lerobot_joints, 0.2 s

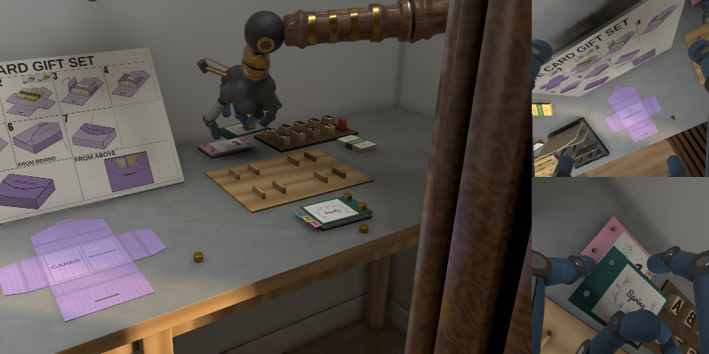R joints 37 70 -97 96 -141 72 -26, 826 -125 71, 52 -2 -85, 4 -100 5, 106, tips 0 -52 179, 55 0 179, 0 73 178, 26 0 113. L joints -41 102 82 84 -98 -97 64, 774 241 405, 4 -2 -100, 32 -95 3, 195, tips 0 110 179, 110 0 179, 0 -110 179, -110 0 179. Torso joints 365. Camera -255 396 470, 80 -44 -40, -48 -87 0
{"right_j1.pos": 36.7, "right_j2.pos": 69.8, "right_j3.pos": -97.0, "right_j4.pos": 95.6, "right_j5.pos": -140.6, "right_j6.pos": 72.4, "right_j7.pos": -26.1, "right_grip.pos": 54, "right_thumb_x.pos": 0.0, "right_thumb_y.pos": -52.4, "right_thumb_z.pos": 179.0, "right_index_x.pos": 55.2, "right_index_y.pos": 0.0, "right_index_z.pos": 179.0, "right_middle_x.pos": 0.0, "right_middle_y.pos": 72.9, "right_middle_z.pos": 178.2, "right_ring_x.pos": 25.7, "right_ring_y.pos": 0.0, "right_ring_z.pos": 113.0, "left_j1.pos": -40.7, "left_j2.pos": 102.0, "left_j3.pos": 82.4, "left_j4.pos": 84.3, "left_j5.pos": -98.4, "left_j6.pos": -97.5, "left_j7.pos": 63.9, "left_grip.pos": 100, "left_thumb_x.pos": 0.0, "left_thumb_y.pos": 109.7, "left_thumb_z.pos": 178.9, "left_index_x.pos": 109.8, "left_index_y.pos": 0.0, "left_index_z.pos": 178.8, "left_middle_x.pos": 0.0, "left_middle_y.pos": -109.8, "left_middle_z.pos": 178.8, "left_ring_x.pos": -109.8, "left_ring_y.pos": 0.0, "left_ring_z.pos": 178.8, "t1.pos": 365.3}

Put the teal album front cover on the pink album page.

{"right_j1.pos": 31.8, "right_j2.pos": 69.8, "right_j3.pos": -96.1, "right_j4.pos": 87.5, "right_j5.pos": -140.4, "right_j6.pos": 69.0, "right_j7.pos": -28.0, "right_grip.pos": 46, "right_thumb_x.pos": 0.0, "right_thumb_y.pos": -47.1, "right_thumb_z.pos": 177.8, "right_index_x.pos": 55.2, "right_index_y.pos": 0.0, "right_index_z.pos": 179.4, "right_middle_x.pos": 0.0, "right_middle_y.pos": 65.4, "right_middle_z.pos": 177.7, "right_ring_x.pos": 25.7, "right_ring_y.pos": 0.0, "right_ring_z.pos": 112.9, "left_j1.pos": -40.7, "left_j2.pos": 102.0, "left_j3.pos": 82.3, "left_j4.pos": 84.2, "left_j5.pos": -98.5, "left_j6.pos": -97.5, "left_j7.pos": 63.9, "left_grip.pos": 100, "left_thumb_x.pos": 0.0, "left_thumb_y.pos": 109.7, "left_thumb_z.pos": 178.9, "left_index_x.pos": 109.8, "left_index_y.pos": 0.0, "left_index_z.pos": 178.8, "left_middle_x.pos": 0.0, "left_middle_y.pos": -109.8, "left_middle_z.pos": 178.8, "left_ring_x.pos": -109.8, "left_ring_y.pos": 0.0, "left_ring_z.pos": 178.8, "t1.pos": 365.2}
